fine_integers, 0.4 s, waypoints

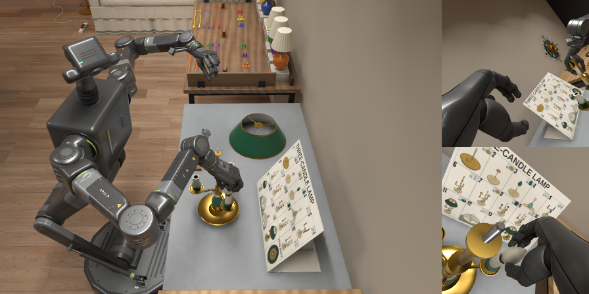R 504 -89 241, 0 0 -100, 100 2 0, 24, tips 14 28 124, 24 67 125, 6 66 124, -9 41 57, -21 40 52. L 363 373 395, 48 -52 -70, -48 52 -71, 40, tips 15 -19 125, 23 -74 126, 6 -74 125, -10 -40 66, -21 -39 60. Base. Camera 612 -890 1197, -12 72 -69, 99 16 0
50401,-8923,24092,22004,22420,46,2362,1375,2801,12362,2357,6676,12524,562,6649,12440,-944,4142,5717,-2117,4007,5204,36320,37308,39548,-9760,24793,-10336,3974,1494,-1937,12468,2329,-7417,12592,631,-7404,12548,-972,-4024,6625,-2103,-3932,5975,0,0,0

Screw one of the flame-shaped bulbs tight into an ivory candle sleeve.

50407,-8723,24096,27623,14871,-81,895,1680,3783,12165,2256,5976,12324,563,6143,12338,-1045,4230,5641,-2136,4161,5072,36358,37385,39500,-9765,24795,-10341,3974,1507,-1974,12468,2327,-7372,12590,628,-7409,12544,-983,-4076,6550,-2166,-3935,5923,4,1,1
